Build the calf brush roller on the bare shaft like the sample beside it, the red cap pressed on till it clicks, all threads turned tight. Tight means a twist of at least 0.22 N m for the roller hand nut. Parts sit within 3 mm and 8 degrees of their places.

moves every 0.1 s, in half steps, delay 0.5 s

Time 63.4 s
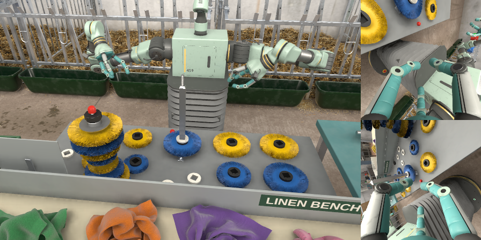C535 R418638545539570440500565576056t500472647i506504647m437536647e380654617 L555638525430568519429434475058t500529647i508495647m437464647e654621546

L500520486496504489500t500516500i531482499m524514500
L499540473491506480500
L497556461487508471500m505503499
L497572451484512465500t500503500
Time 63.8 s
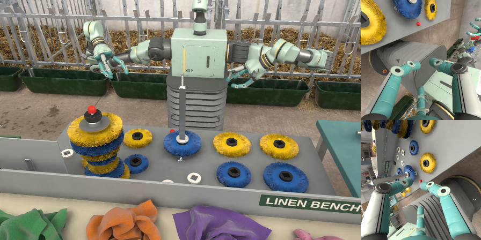C535 R417638545540570440501565576056t500472647i506504647m437536647e380655618 L555638525430569519429434475058t500529647i508495647m437464647e654621546

L498580445483512460500
L498586441481514458500
L498588441481514458500
L496588440481514456500
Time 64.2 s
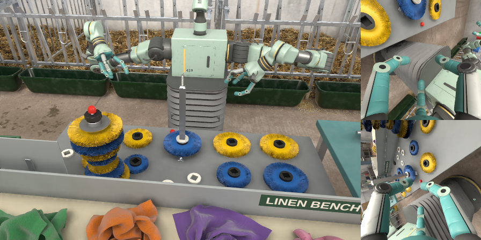C535 R417638545540570440501565576056t500472647i506504647m437536647e380655617 L555642523435573519424438478070t500543647i534480647m460477647e653620544

L496590440481514456500
L496590440479514456500
L496590440479514458500e426490436
L498586443481512458500e425490440
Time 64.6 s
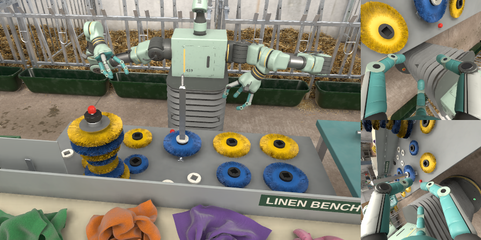C535 R417638545539570440501565576056t500472647i506504647m437536647e380655617 L555655514452587516412454489075t500545647i539478647m460478647e646620534

L497578447482512462500
L500564457485510469500
L500546467488508477500
L501528482492504486500
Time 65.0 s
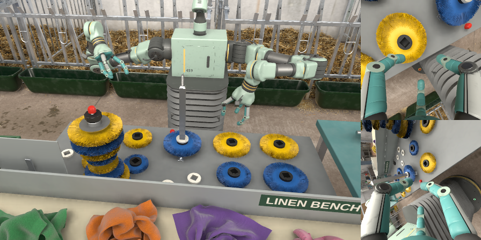C535 R417638545539570440501565576056t500472647i506504647m437536647e380655618 L555670504475596510403475499075t500545647i539478647m460478647e636619523

hold
hold
hold
hold
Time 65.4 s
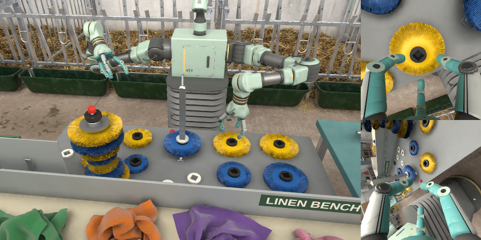C535 R417638545540570440501565576056t500472647i506504647m437536647e380655618 L555682496495600502400495507075t500545647i539478647m460478647e626618515

hold
hold
hold
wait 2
L504498501
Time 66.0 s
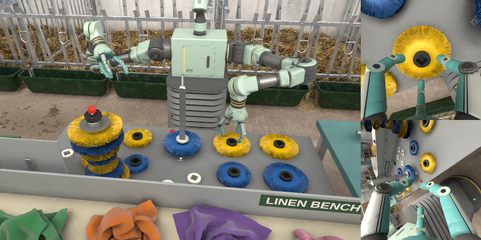C535 R417638545540570440501565576056t500472647i506504647m437536647e380655618 L555685494500600500400500508075t500545647i539478647m460478647e622618512

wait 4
L502508502t500495500i496502500m505502500
L500518502
L499534504t500495500i496502500m504502500
L499544504500500498500t500495500i496502500m504503500
L499544504t500495500i496503500m504503500
L500536502t500495500i496503500m504503500
L502522502t500495500i496503500m505502500
